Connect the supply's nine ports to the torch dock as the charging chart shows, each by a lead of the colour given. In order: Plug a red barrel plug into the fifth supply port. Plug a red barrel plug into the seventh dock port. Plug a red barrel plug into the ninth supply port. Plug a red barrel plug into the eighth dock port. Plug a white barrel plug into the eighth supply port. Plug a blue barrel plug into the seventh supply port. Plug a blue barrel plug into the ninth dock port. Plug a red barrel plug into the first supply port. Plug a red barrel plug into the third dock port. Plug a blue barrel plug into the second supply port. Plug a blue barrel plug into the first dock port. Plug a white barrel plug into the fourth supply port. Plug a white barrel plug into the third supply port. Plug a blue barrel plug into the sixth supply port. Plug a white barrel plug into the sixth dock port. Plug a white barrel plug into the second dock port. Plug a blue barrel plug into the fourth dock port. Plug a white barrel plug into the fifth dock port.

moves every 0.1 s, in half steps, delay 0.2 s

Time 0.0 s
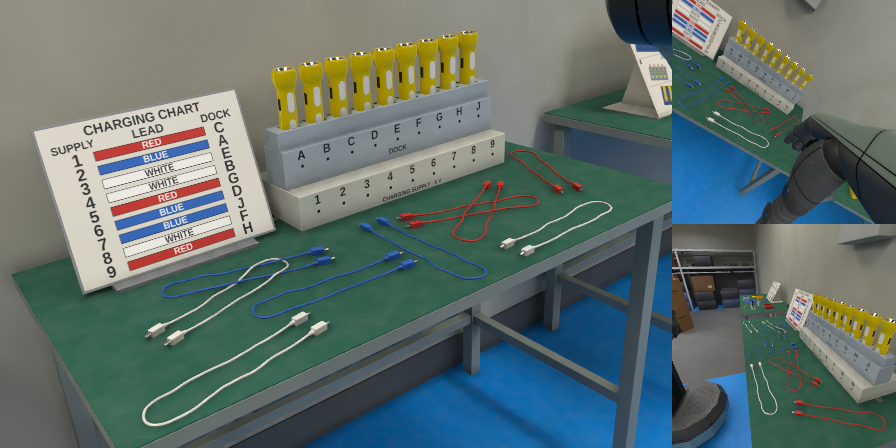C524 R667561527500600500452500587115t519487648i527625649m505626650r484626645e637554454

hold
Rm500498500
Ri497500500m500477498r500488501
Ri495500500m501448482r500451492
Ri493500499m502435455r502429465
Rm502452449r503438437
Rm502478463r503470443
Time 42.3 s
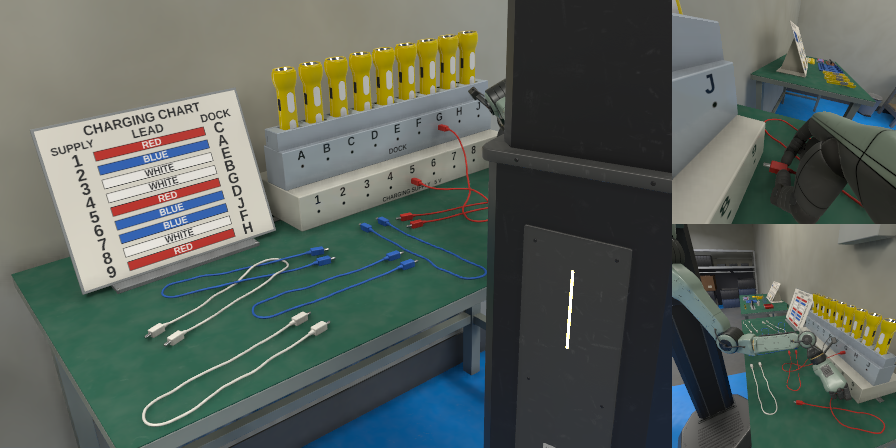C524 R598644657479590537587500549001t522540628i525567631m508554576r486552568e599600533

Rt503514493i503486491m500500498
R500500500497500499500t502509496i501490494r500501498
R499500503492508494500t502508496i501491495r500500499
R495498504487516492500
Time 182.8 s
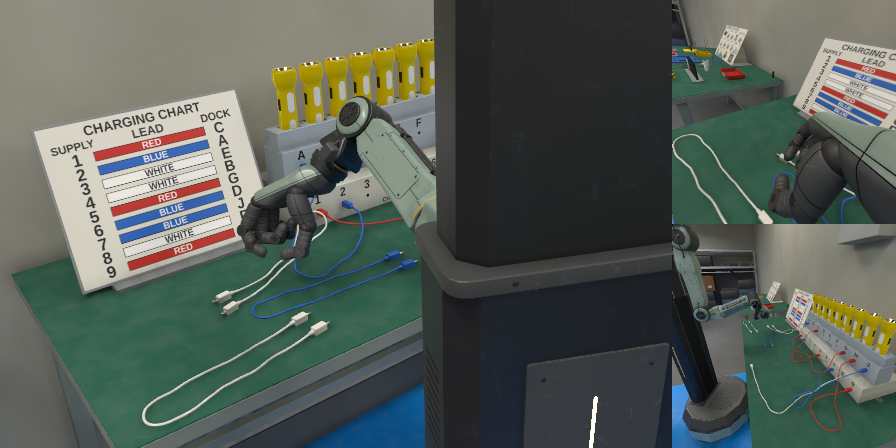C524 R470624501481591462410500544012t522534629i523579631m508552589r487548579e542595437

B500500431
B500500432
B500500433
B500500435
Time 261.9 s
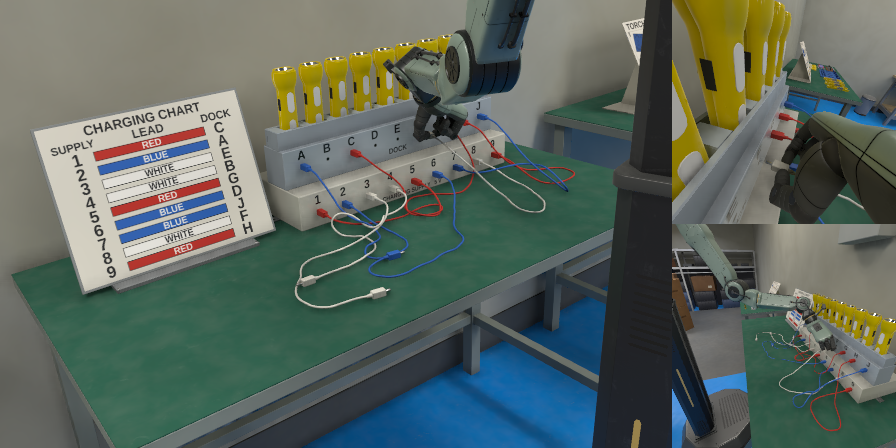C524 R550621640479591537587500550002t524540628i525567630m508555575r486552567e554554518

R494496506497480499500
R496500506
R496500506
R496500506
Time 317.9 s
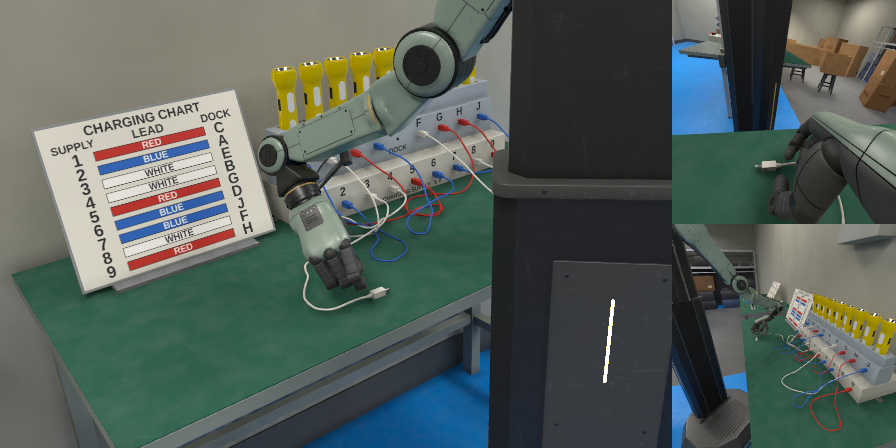C524 R502643513542591503507500400015t522532629i523580631m508553589r487549579e534549505

R527524487
R520530491
R510530497
R502518499
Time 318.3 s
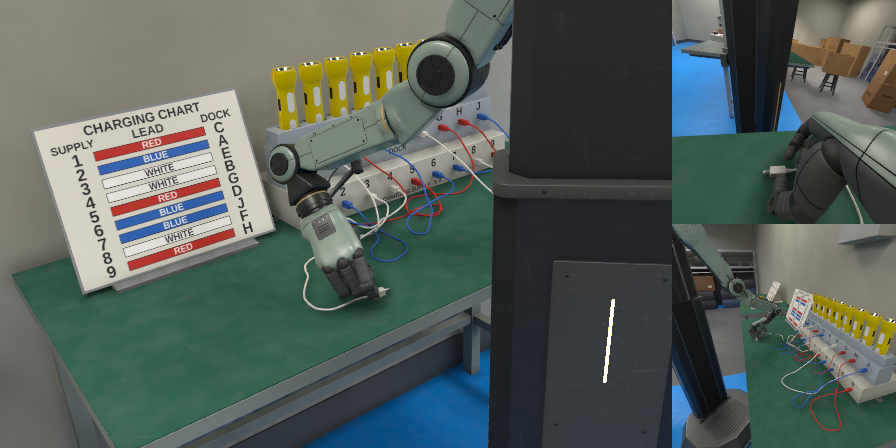C524 R508648511542591504508500400015t522532629i523580631m508553589r487549579e539552502

hold
Rt499500500
Rt499503500i500497500
Rt499505500i500495500
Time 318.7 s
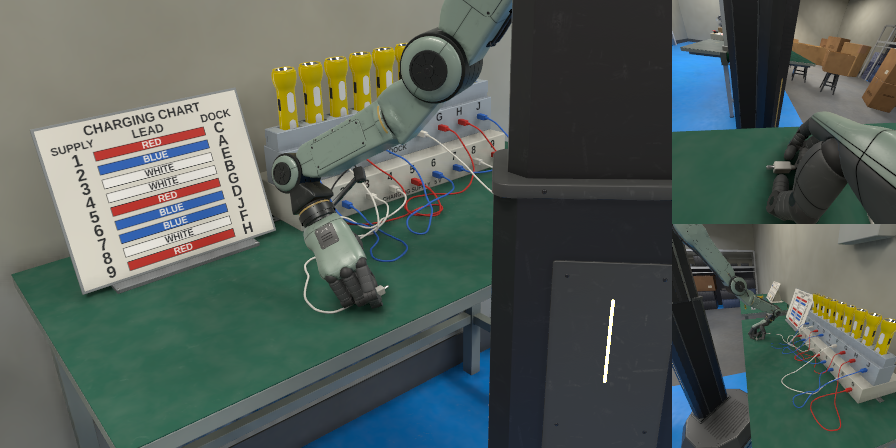C524 R508651511542591503508500400015t523532629i523580631m508553589r487549579e537551504

Rt500505500i500495500
Ri501495500
Ri501495500
Rt500502500i501495500
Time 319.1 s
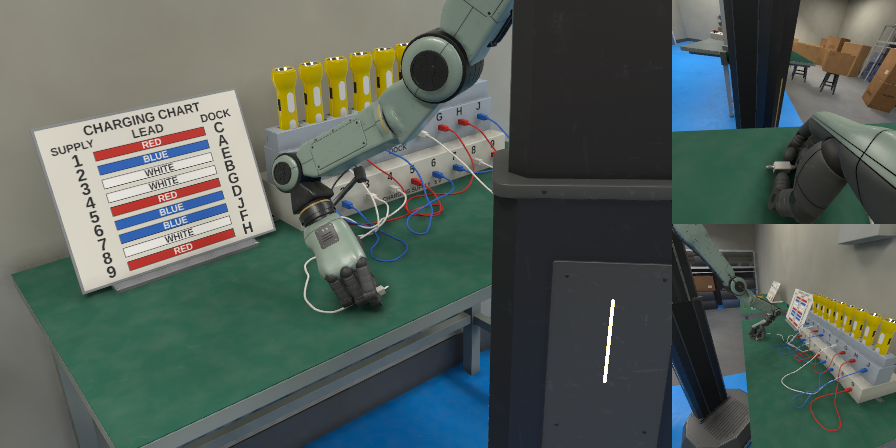C524 R508651511542591504508500400010t522535629i523576631m508553589r487549579e537551504

Rt499502500i500495500
Rt499503500i500495500
Rt500499500i500499500
Rt500506497i501493496m500500499r500500499
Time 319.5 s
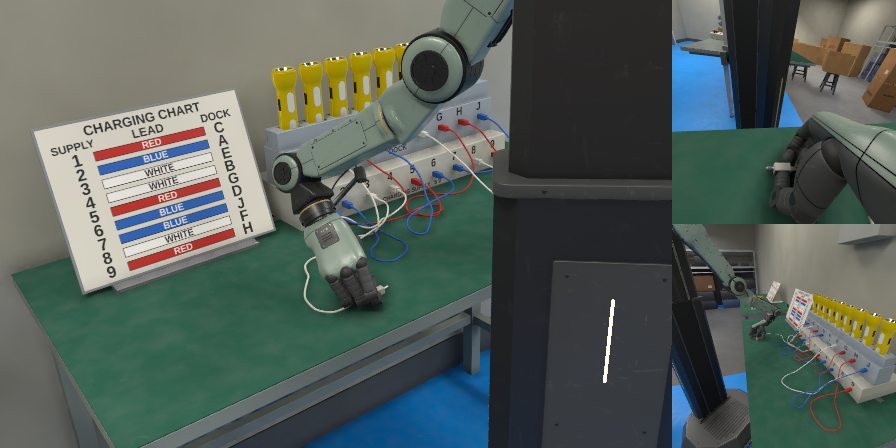C524 R508651511542591504508500400005t523538629i524570631m508553589r487549579e537551504

Rt501515493i503486492m500500496r500500496
Rt502522489i504480488
Rt502517492i503484491m500500496r500500496
Rt501513494i502487493m500500496r500500497
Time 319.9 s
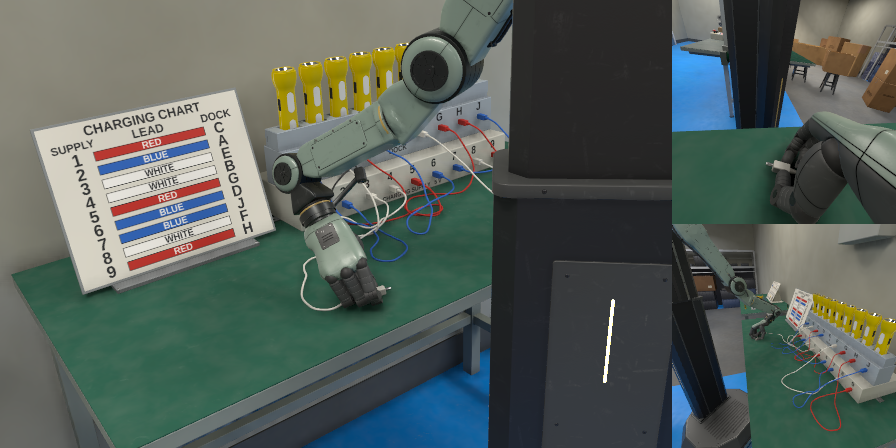C524 R508651511542591504508500400001t523540628i525567630m508553587r487549577e537551504

Rt500509496i501491495m500500496r500500497
Rm500500496r500501497
Rm500500496r500501497
R501494502
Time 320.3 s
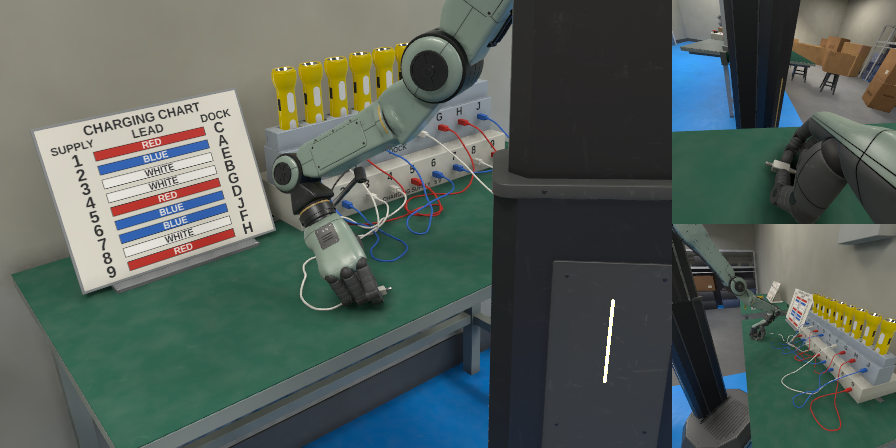C524 R508651511542591503508500400001t523540628i525567631m508553582r487549573e537551504

R502480506500502500500t501509496m500500497r500501497
R504464513500516500500m500501497r500501497
R511456528500540500500i502490495
R520454542500560500500t501513494i502488493m500501498r500501499
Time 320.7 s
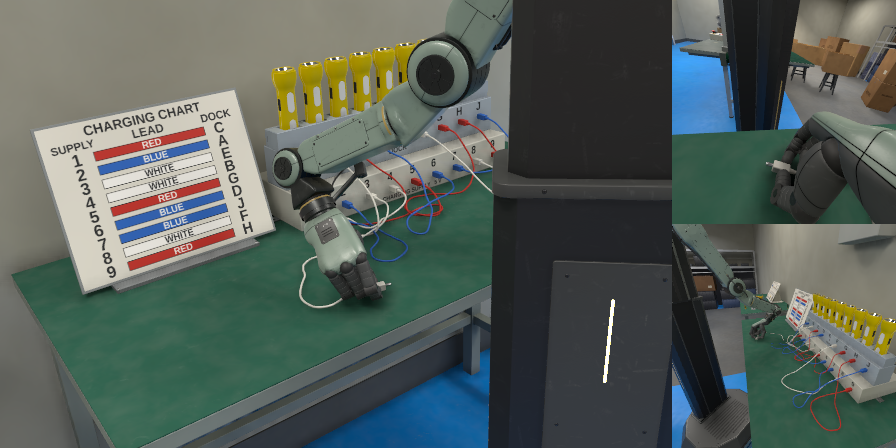C524 R508648511542591503506500400001t522540628i525567631m508553578r487550569e539552503

R524458553500572500500t502515493i503486492
R526464559499576498500t502517491i504484490
R527468563499576498500t502519490i504482488
R527472565500578500500t502520489i504481487
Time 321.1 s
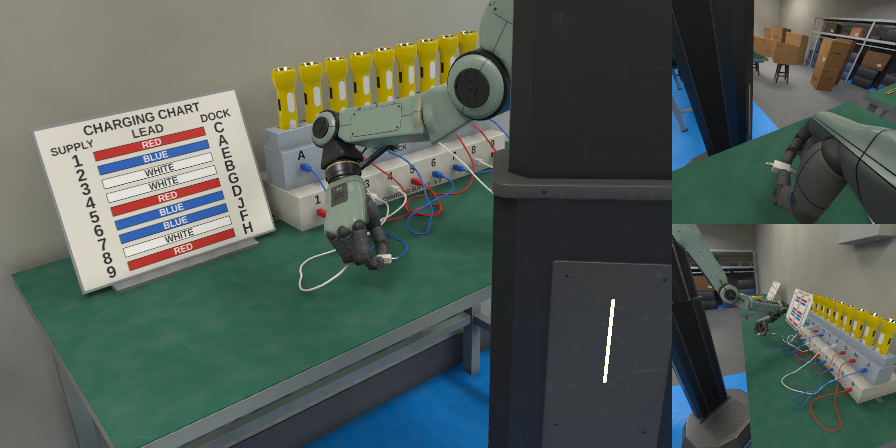C524 R512638520538591483460500408001t523540628i524567631m508554576r487551568e554558503

R530476566500578500500
R532478565500578500500
R532478567500576500500
R532480567499576498500
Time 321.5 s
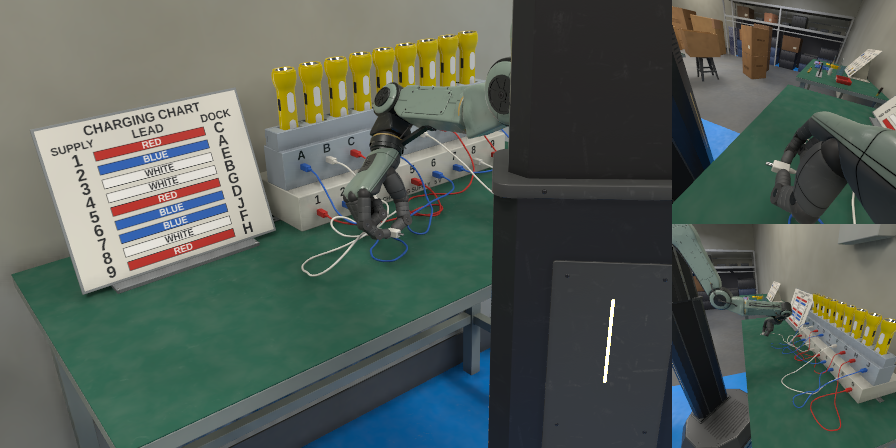C524 R518632534522591464415500447001t523541628i525567631m508554576r487552568e568562503

R531482568499578498500
R531484568502578499500
R531486568502576499500
R531486568502576499500
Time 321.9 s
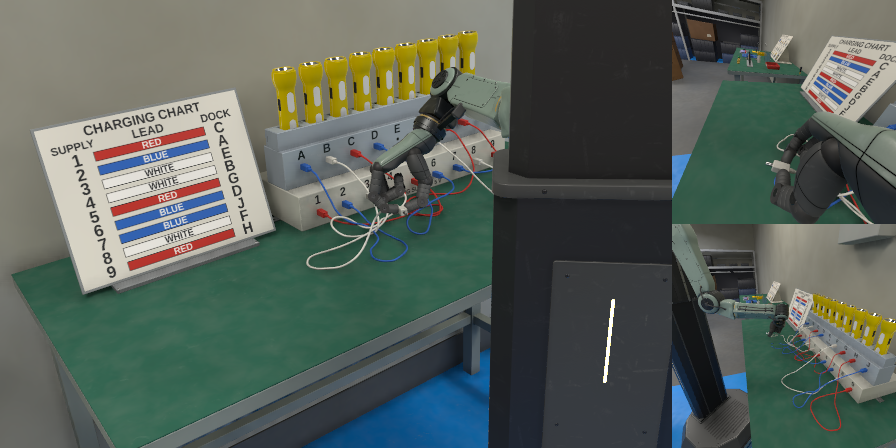C524 R524627549499590457400500503001t523541628i525567631m508554576r487552568e578564496

R531486570502578499500
R529488570502578499500
R529488568502578499500
R528490567501576497500
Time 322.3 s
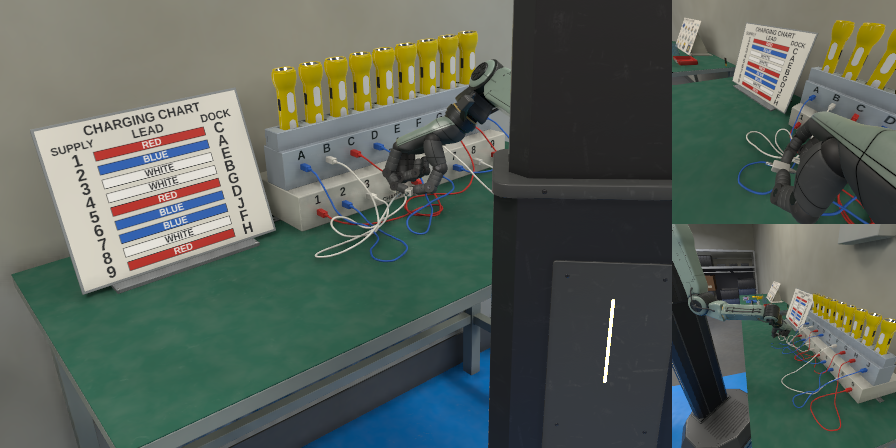C524 R529625562478590463414500552001t523541628i525567631m508554576r487552568e582566487

R525490563502572499500
R522490560502568499500
R518492555502562499500
R517494551504556499500
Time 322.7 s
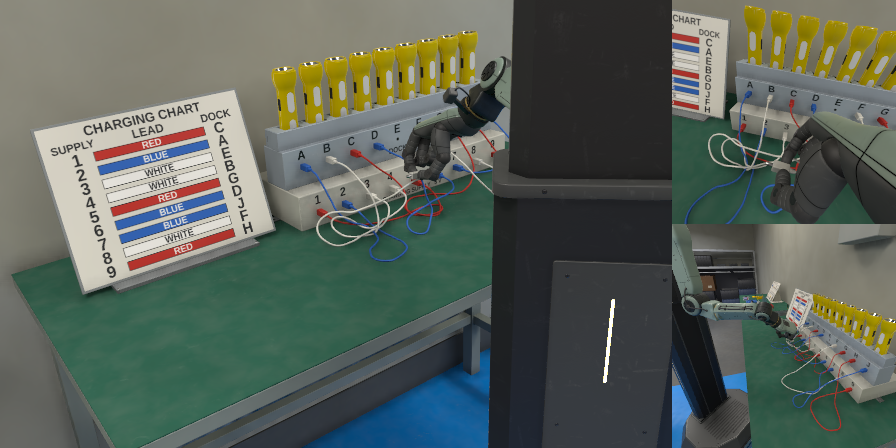C524 R534622577462590480456501590001t523541628i525567631m508554576r487552568e584567478

R515496546501552497500
R512496544501550497500
R510494545502548499500
R510496543502548499500
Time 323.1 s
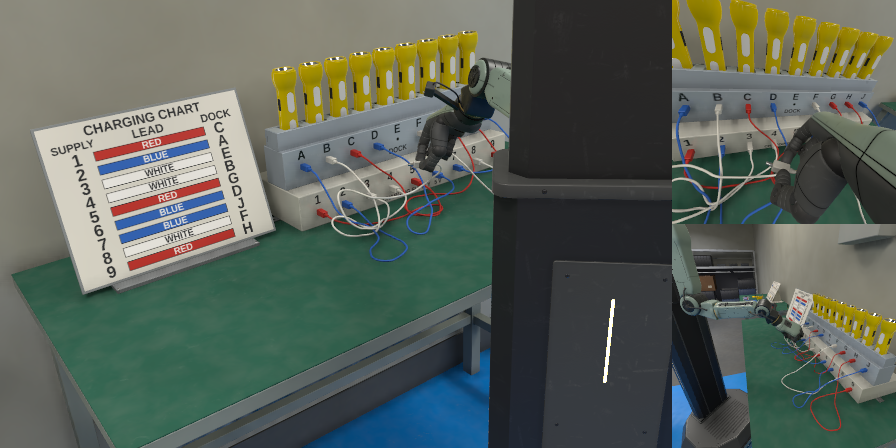C524 R538621589457590498498501600001t523541628i525567631m508554576r487552568e584567476

R508496544501548497500
R507496546501548497500
R507498548502548499500
R506500551502550499500
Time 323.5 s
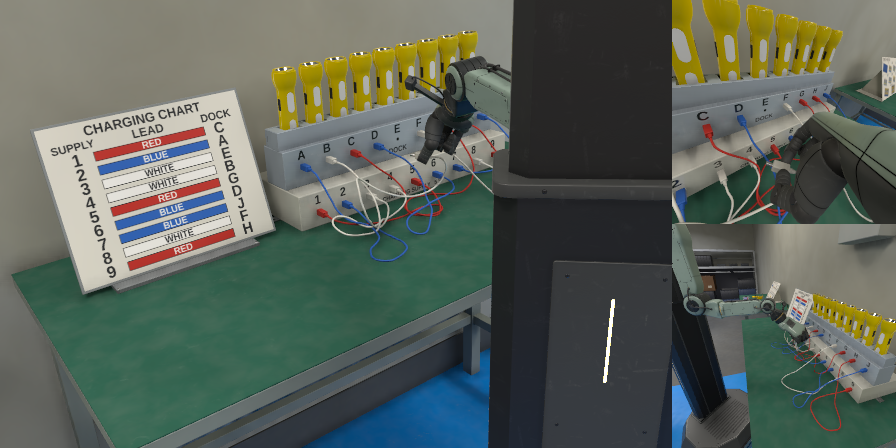C524 R540620601460591515538501592001t523541628i525567631m508554576r487552568e583567480

R503500554499554498500
R497502556499556498500
R493504555501554497500
R490504552501542497500
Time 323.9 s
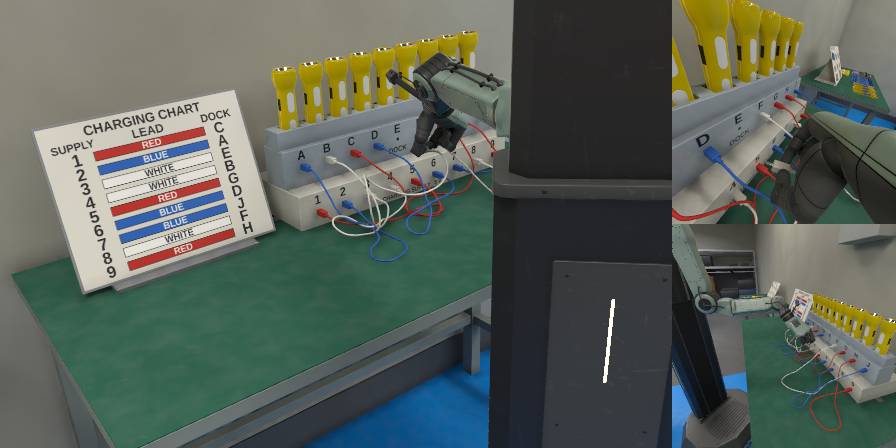C524 R542620611468590528567501574001t523541628i525567631m508554576r487552568e577565491

R485504543499522498500
R487506530
hold
Rt502518490i503482488r500500499
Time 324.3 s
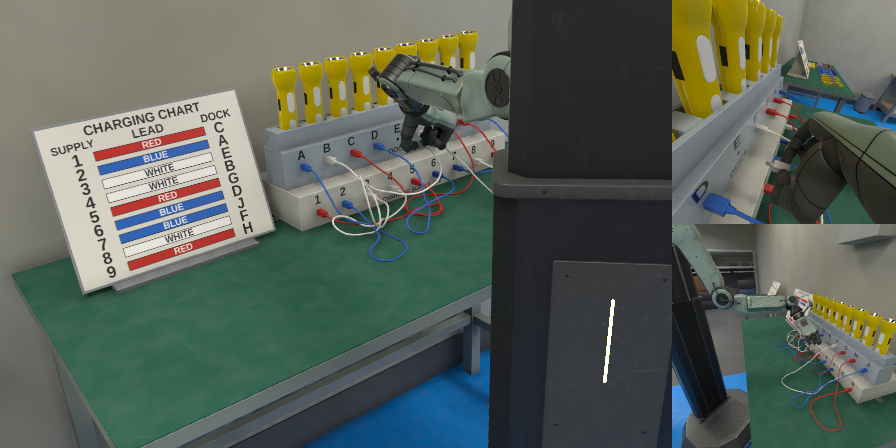C524 R540621624479591537586500550001t523541628i525567631m508554576r487552568e568560507

R500498500t501514493i502485491m500500499r500501499
Rt500510495i501489494m500501498r500501498
R496500508497500499500t500508496i500491495m500500499
R489500518494500496500r499500500
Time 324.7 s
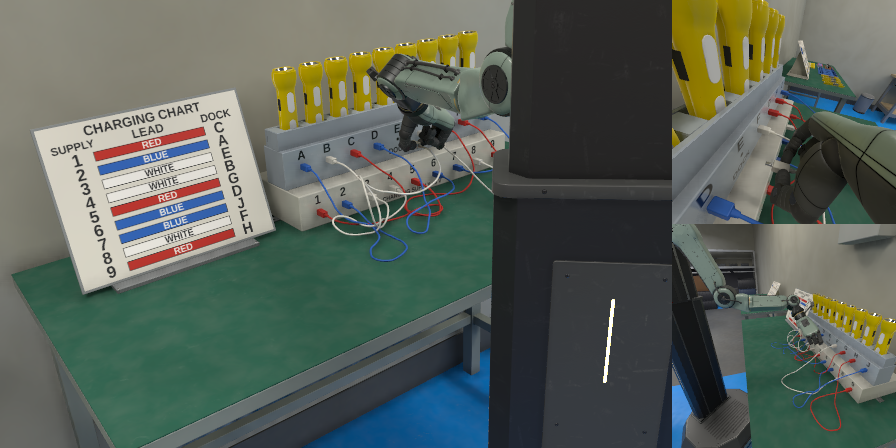C524 R540621624479591536586500550001t523541628i527567631m508554575r487552567e567560509

R484498528494500496500t501509496m500500501
R482498529t501510495i502490494m500500501r500499501
R484498522
R489498516t501509496i502491495
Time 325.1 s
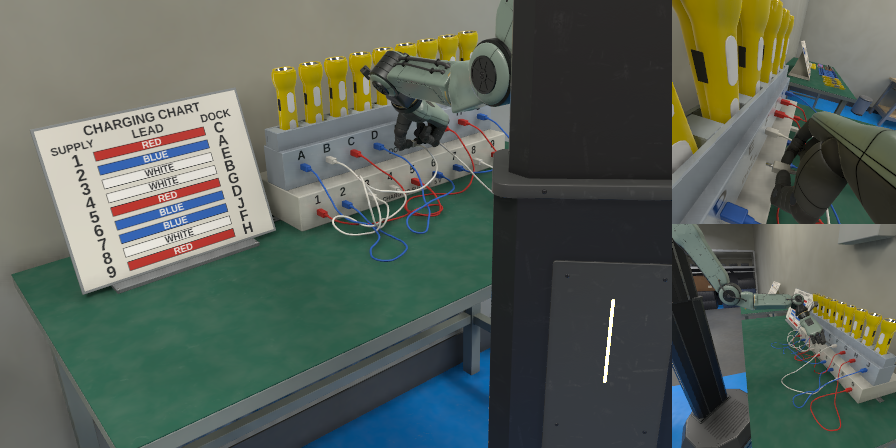C524 R537621629481592534586500550002t522540629i525567631m508554575r486552567e564557514

R493498511
R494498508
R496500506
R496500506
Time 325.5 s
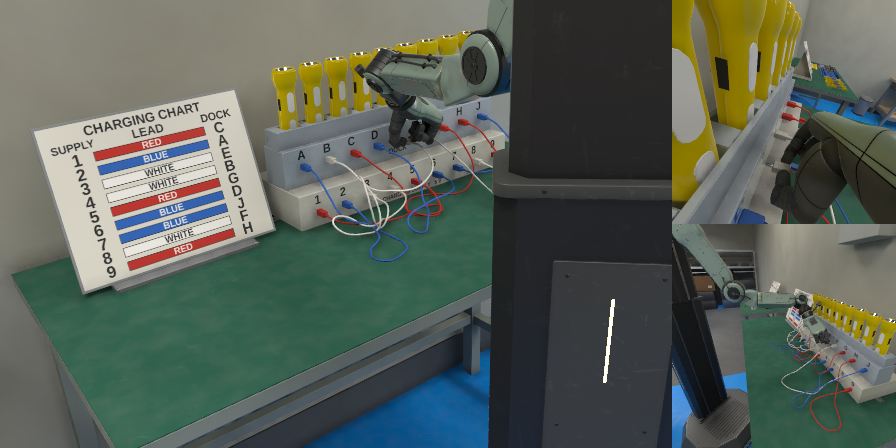C524 R535621632481592533586500550001t522540628i525567631m508554575r486552567e561554519

R496498506
R496498506
R496498506500500500500t501511495i502489493
R496498506t501513494i502487492
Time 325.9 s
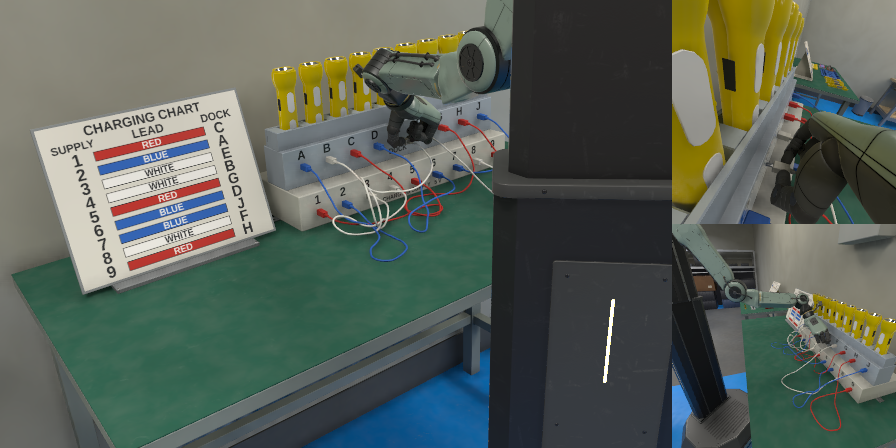C524 R534621633481592533586500550001t522540628i525567631m508554575r486552567e560553521

R496500506t503515493i503486491
R495500504t503517491i504484489
Rt503519490i504482488
Rt503520489i504481487
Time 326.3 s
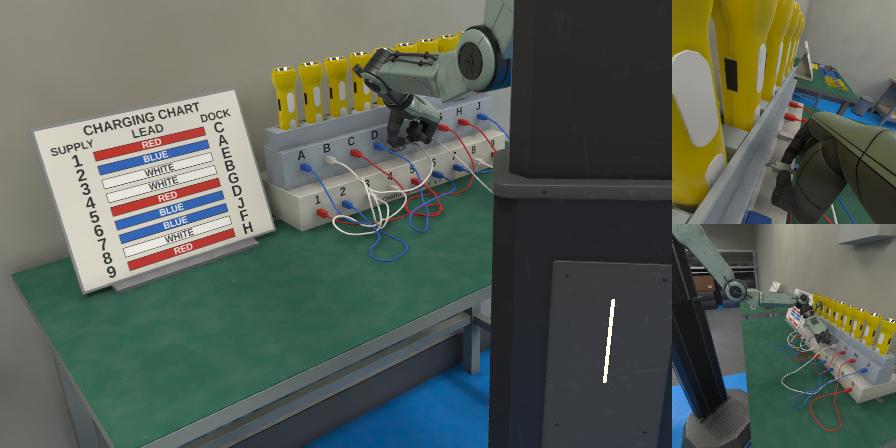C524 R534621633481592533586500550001t521540628i524567631m508554575r486552567e560553521

hold
R499498503
R501498497
R504498494
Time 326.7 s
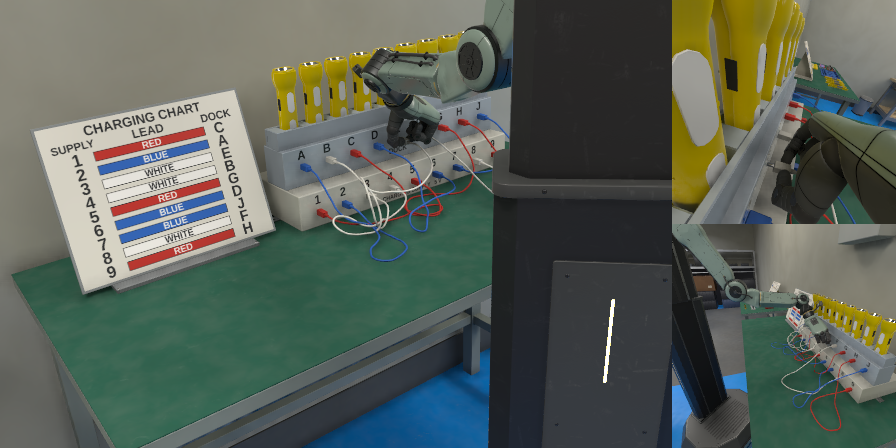C524 R534621633481592533586500550001t521541628i525567631m508554575r486552567e560553521

R505500496t503516492i503484490
R504500501t503512494i502488492m500500499r500501499
Rt502508496i501491494
R499500504
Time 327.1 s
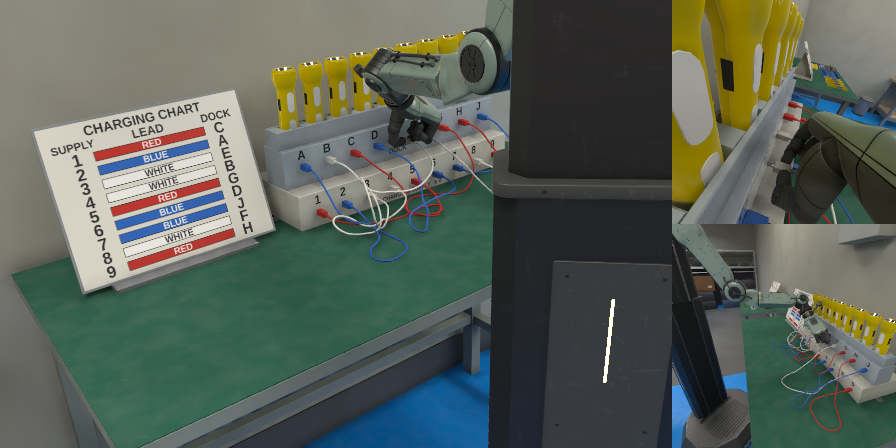C524 R534621633481592533586500550001t521540628i524567631m508554575r486552567e560554520

R496500506i501491495m500500501r500500501
R496500506
R496500506
R494498508t501511496i502489494
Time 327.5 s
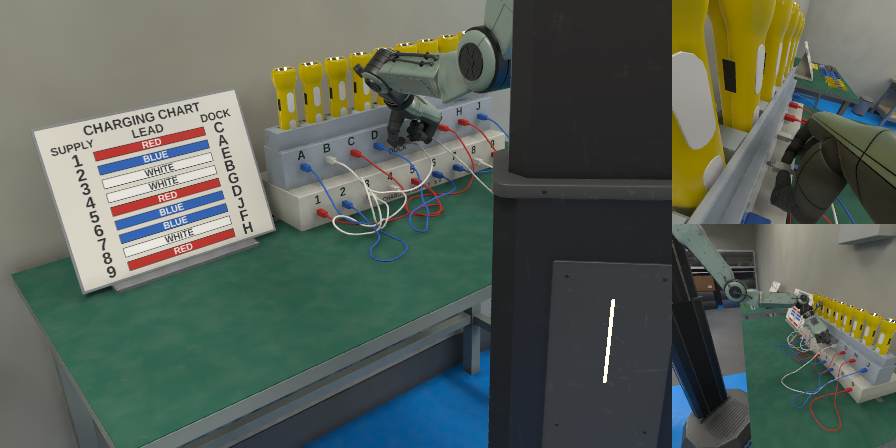C524 R534621634481592533586500550002t522540628i525567630m508554574r486552566e560553521

Rt502513494i502488492
R493498504t503515493i503486491
Rt504517492i504484490
Rt504519491i504482488
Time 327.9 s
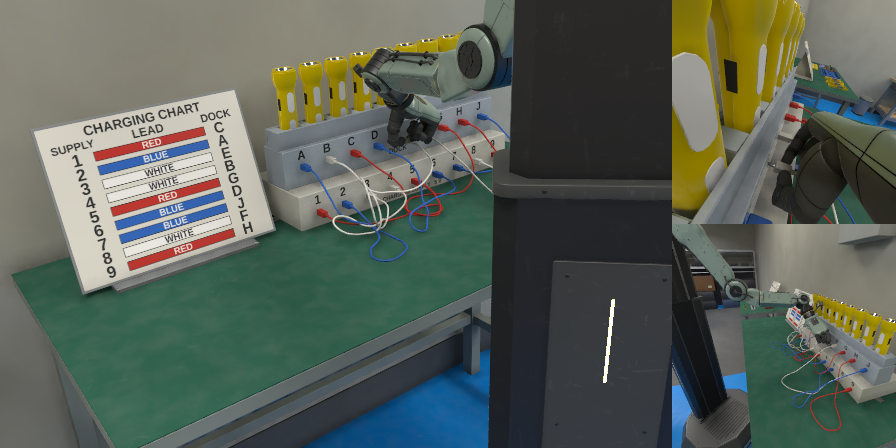C524 R534621634481592533587500550001t521540628i525567631m508554575r486552567e560552522

Rt504520490i504481487
R498498501
R504498492
R505500490
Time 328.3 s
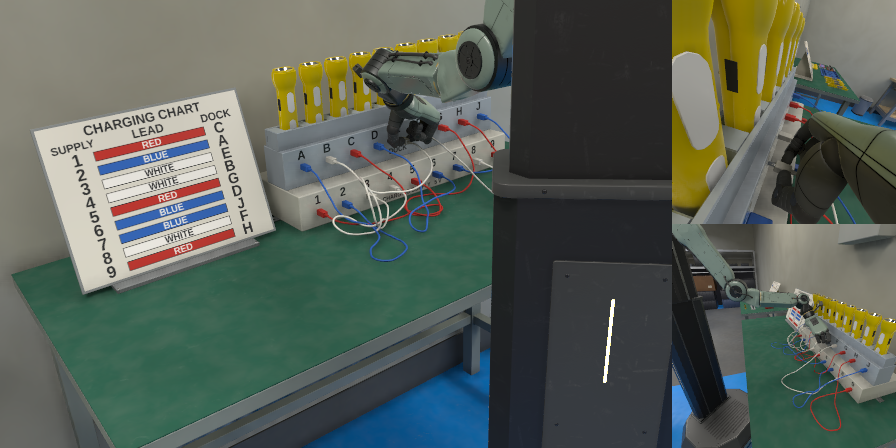C524 R534621634481592533587500550001t521540628i525567631m508554575r486552567e560553522

Rt504518491i503483489
R504498499t503514494i502487492m500500499r500500499
Rt502509496i501491494
hold
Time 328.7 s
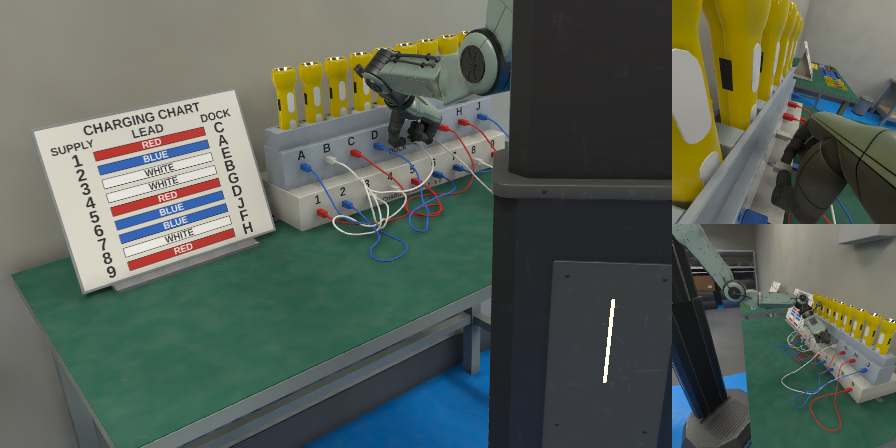C524 R534621632481592533586500550001t522540628i525567631m508554575r486552567e561554520

Rt502509496i502491495
Rm500500501r500500501
R497500499
R494498500
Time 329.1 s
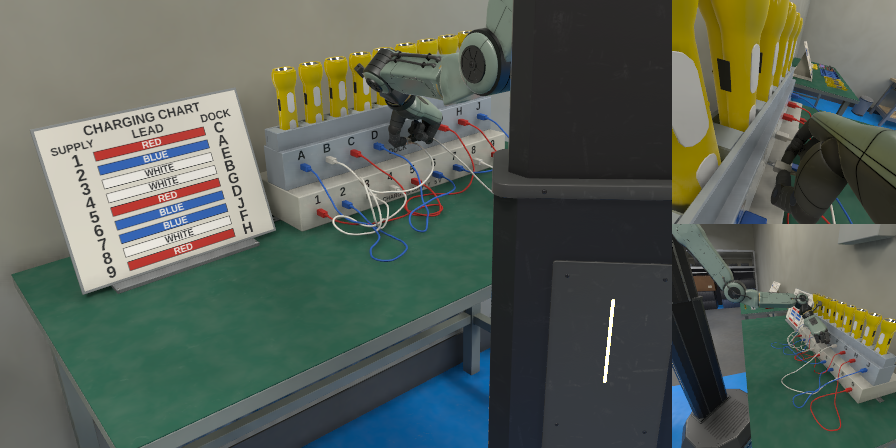C524 R535621633481592533586500550001t522540628i525567630m508554575r486552566e561554520

R494498502
R497498503
R497498503
R496498506
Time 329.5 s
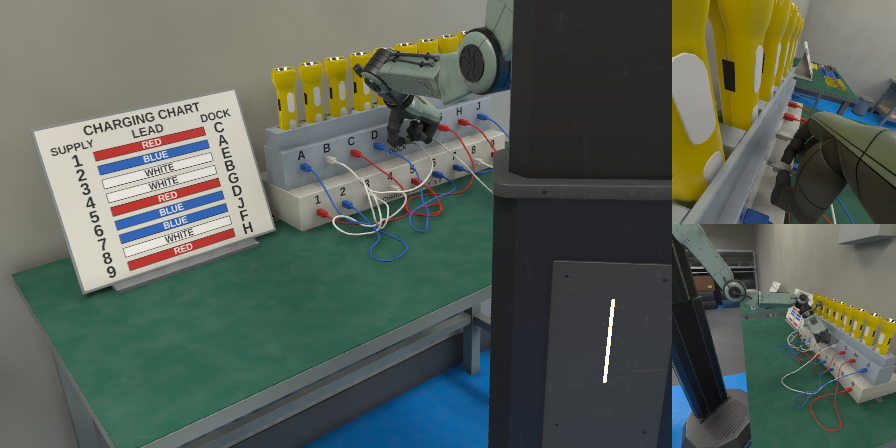C524 R534621633481592533586500550001t522540628i525567630m508554576r486552567e560553520

R496500506
R494500506
R492498507t503511495i502489493
R494498506t503513494i502487492
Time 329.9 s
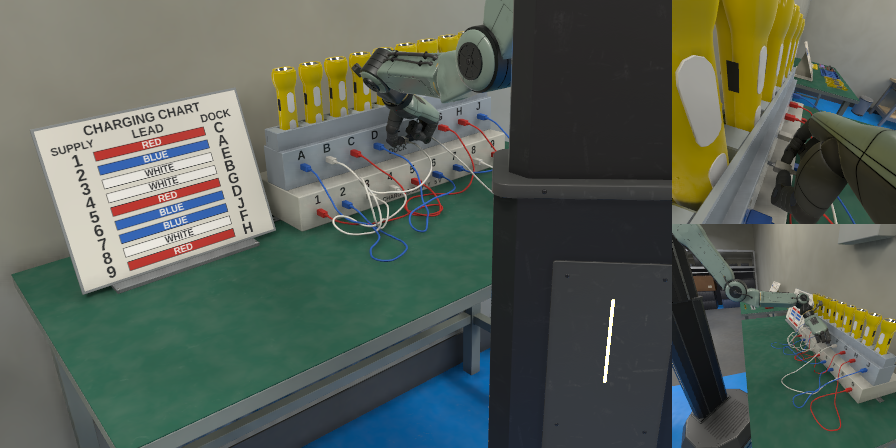C524 R533621633481592533587500550001t522540628i525567631m508554576r486552567e560553521

Rt504515493i503485491
Rt504518492i504483490
Rt504520490i504481488
R499498503
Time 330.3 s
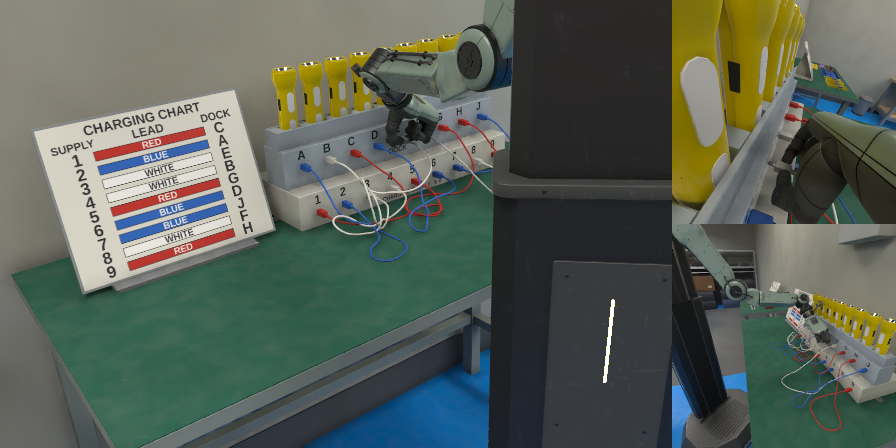C524 R533621633481592533587500550001t521540628i525567630m508554576r486552567e559553522

R501500497i504481487
R503504497
R504506499t503517491i503483489
R504504501t503513494i502487492m500500499r500500499
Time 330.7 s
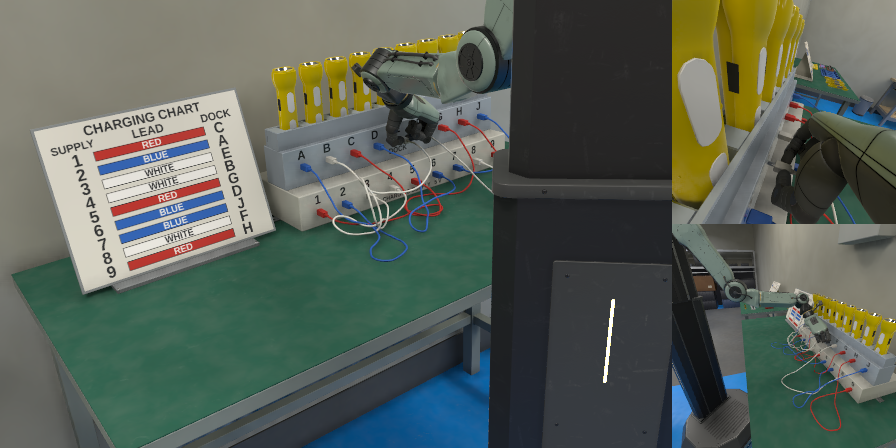C524 R533621633481592533586500550001t522541628i525567631m508554576r486552567e560553521

R503500501t502508496i501491494
R499500504t502508497i501491495
R497500505
R496500506m500500501r500500501
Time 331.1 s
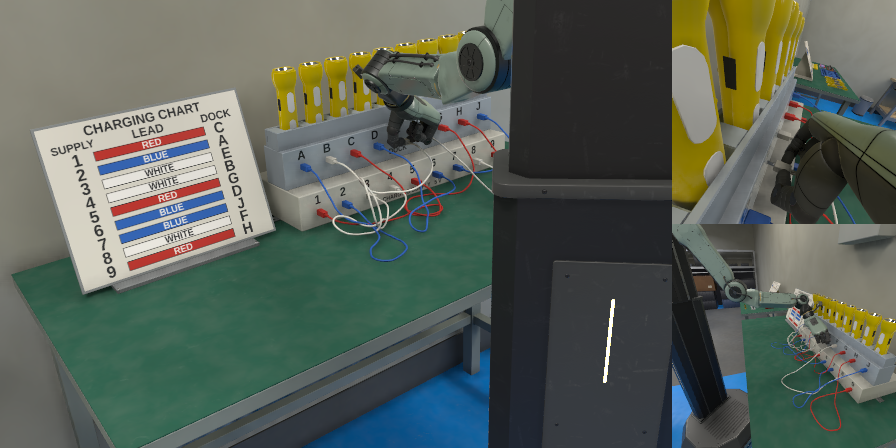C524 R534622633481592533586500550001t522540628i525567630m508554575r486552566e560553521

R496498506
R496498506t502510496i502490494
Rt503513495i503488493
Rt503515493i503486491
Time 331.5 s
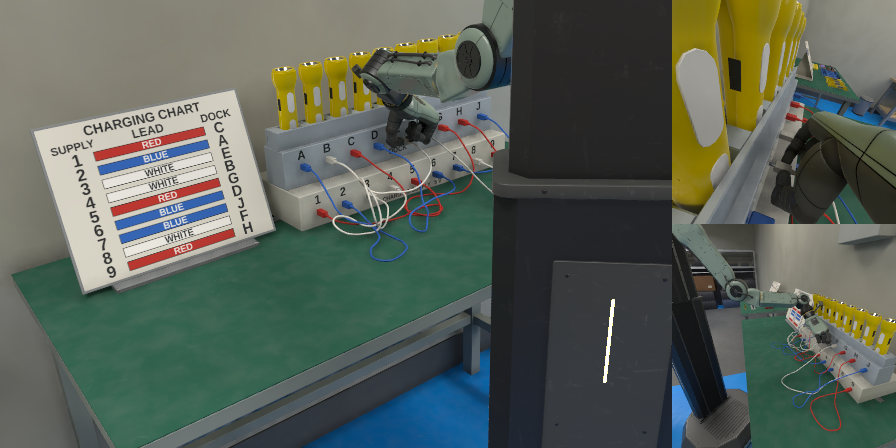C524 R533622634481592533586500550001t522540628i525567631m508554575r486552567e559552522

R495500504t504517492i503484490
Rt503518491i501482488
Rt504519490i503481487
R499500503
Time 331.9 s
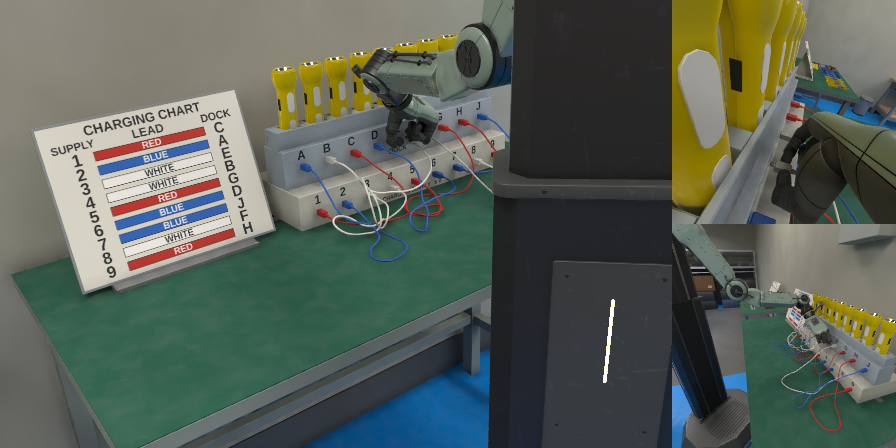C524 R533622634481592533586500550001t521541628i525567631m508554576r486552567e559552522

hold
R494498506500504500500
R490498509499508498500
R490496514500508500500
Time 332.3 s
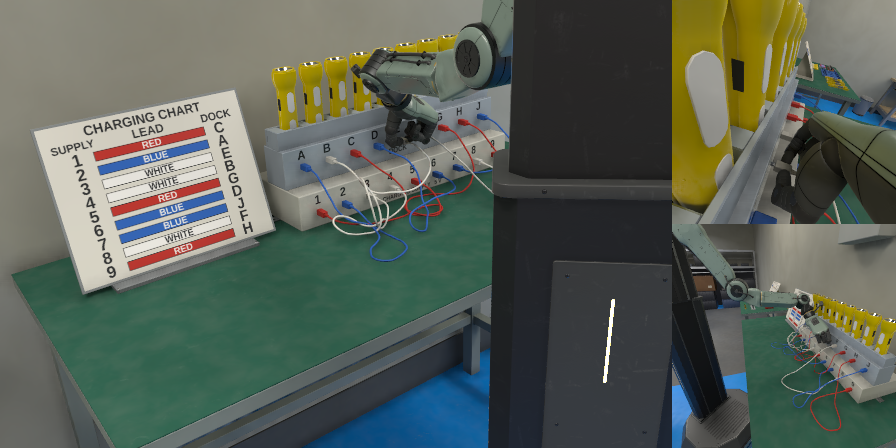C524 R533622634481592533587500550001t522541628i525567631m508554576r486552567e559552522

R489496516
R487496517500500500500
R487498517
R487496517
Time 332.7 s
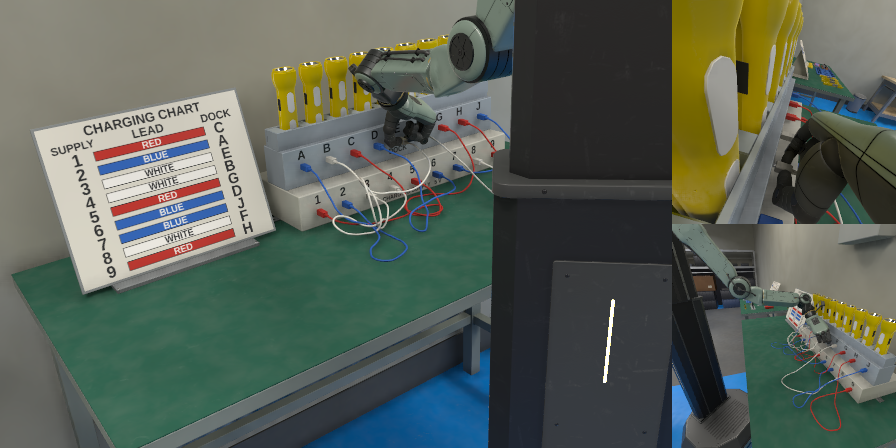C524 R532622635483592534589500546001t520541628i525567631m508554576r486552567e557550525

R487496517
hold
R489498512
R493498504
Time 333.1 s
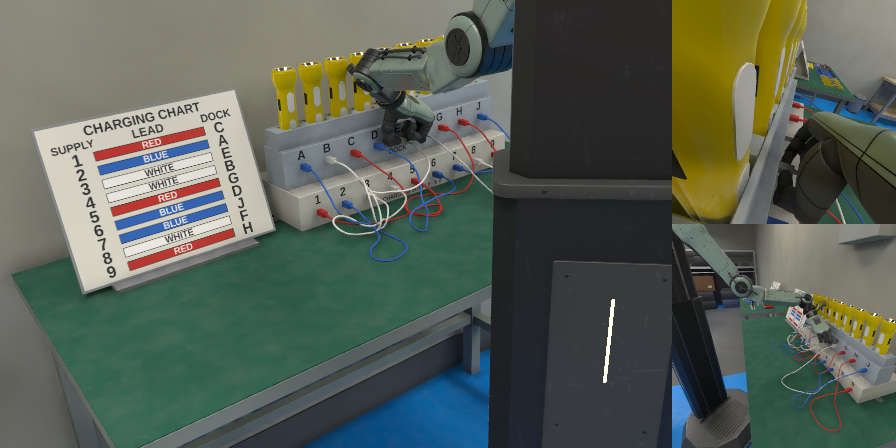C524 R532622637483593534589499546001t519541628i525568631m508554576r486552567e556548527

R497498499
R499500498
Rt507519490
R499500498
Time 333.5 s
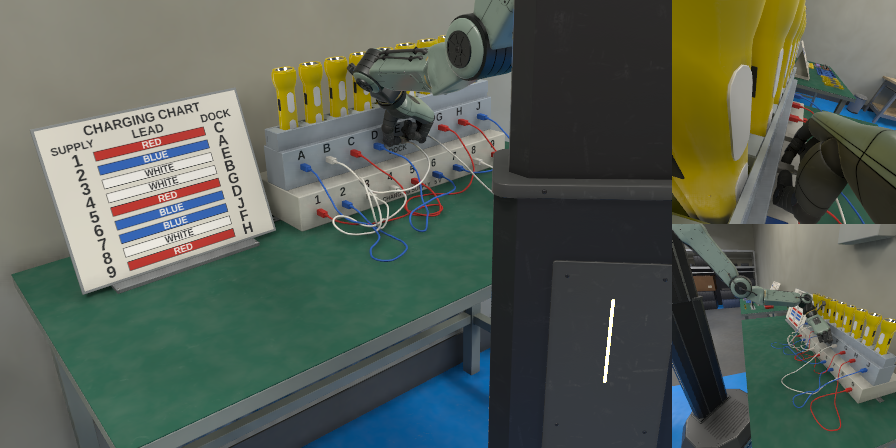C524 R532621636483592534589499546001t520541628i525568631m508554576r486552567e556549526

hold
Rt505516492i503484489
Rt502506498i501493497
R501500502t499500500i499500500
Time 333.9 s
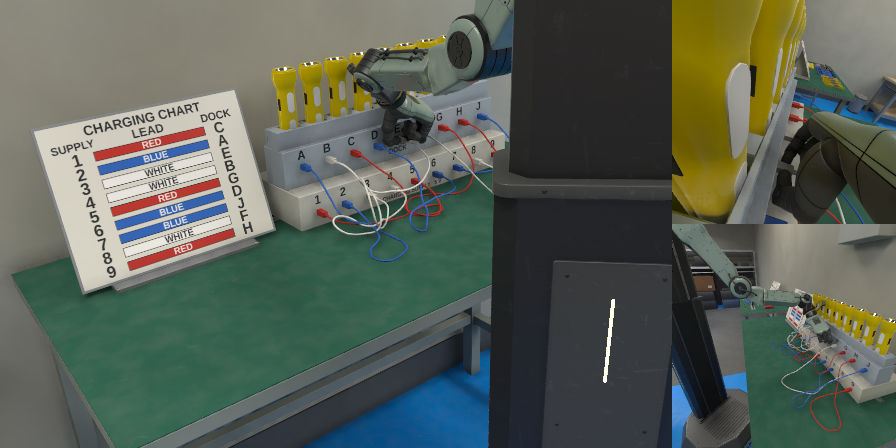C524 R532621636483592534589499546001t521541628i525567631m508554576r486552567e556549526

Rt499499500i499501500
Rt500499500i500501500
Rt500499500i500501500
Rt501497500i500503500
R500500500t501493500i499508499m500499503r500499503
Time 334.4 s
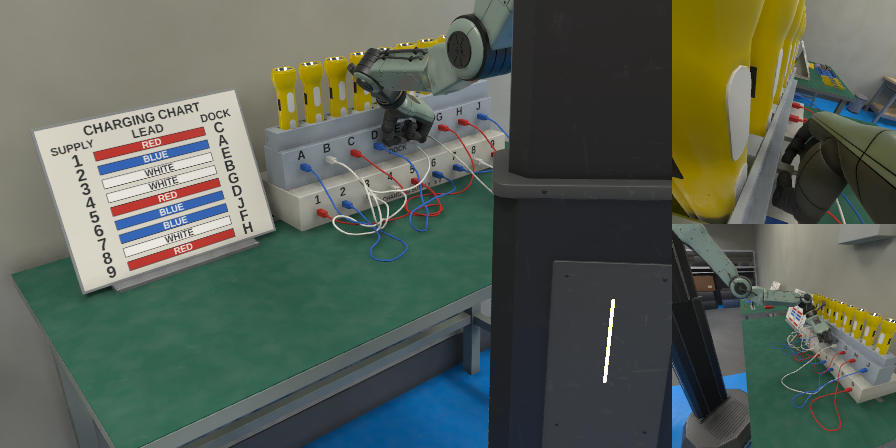C524 R532621636483592534589499546003t520540628i524569631m508554576r486552567e556549526

Rt502492500i499510499m500499507r500497507
Rt501496500i499506499r500497508
Rt501500500m500500507r500498508
Rm500500507r500499506
